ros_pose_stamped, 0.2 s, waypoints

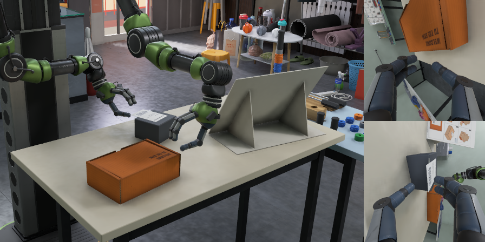R 223 228 881, 89 29 -34, 32 11 94, 39, tips 0 -29 146, 12 28 146, -12 28 147. L 662 118 937, -8 -80 -60, 28 56 -78, 30, tips 0 24 145, 12 -23 147, -12 -23 147. Base. Camera 1690 -741 1555, -71 60 -38, 63 77 3
right_pose: {position: {x: 0.2231, y: 0.2279, z: 0.8813}, orientation: {x: 0.480, y: 0.663, z: 0.465, w: 0.337}}
right_gripper: {position: 0.0395}
right_thumb: {thumb_x: 0.0000, thumb_y: -0.0288, thumb_z: 0.1456}
right_index: {index_x: 0.0115, index_y: 0.0277, index_z: 0.1464}
right_middle: {middle_x: -0.0115, middle_y: 0.0278, middle_z: 0.1465}
left_pose: {position: {x: 0.6623, y: 0.1181, z: 0.9367}, orientation: {x: 0.143, y: 0.882, z: -0.448, w: 0.029}}
left_gripper: {position: 0.0298}
left_thumb: {thumb_x: 0.0000, thumb_y: 0.0241, thumb_z: 0.1455}
left_index: {index_x: 0.0115, index_y: -0.0228, index_z: 0.1467}
left_middle: {middle_x: -0.0115, middle_y: -0.0227, middle_z: 0.1466}
base: {forward: 0.0000, left: 0.0000, turn_left: 0.000}

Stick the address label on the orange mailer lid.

right_pose: {position: {x: 0.2490, y: 0.2353, z: 0.8791}, orientation: {x: 0.479, y: 0.663, z: 0.465, w: 0.337}}
right_gripper: {position: 0.0294}
right_thumb: {thumb_x: 0.0000, thumb_y: -0.0239, thumb_z: 0.1456}
right_index: {index_x: 0.0115, index_y: 0.0228, index_z: 0.1464}
right_middle: {middle_x: -0.0115, middle_y: 0.0229, middle_z: 0.1465}
left_pose: {position: {x: 0.6623, y: 0.1183, z: 0.9365}, orientation: {x: 0.143, y: 0.882, z: -0.449, w: 0.029}}
left_gripper: {position: 0.0300}
left_thumb: {thumb_x: 0.0000, thumb_y: 0.0245, thumb_z: 0.1450}
left_index: {index_x: 0.0115, index_y: -0.0226, index_z: 0.1465}
left_middle: {middle_x: -0.0115, middle_y: -0.0227, middle_z: 0.1465}
base: {forward: 0.0001, left: 0.0000, turn_left: 0.000}
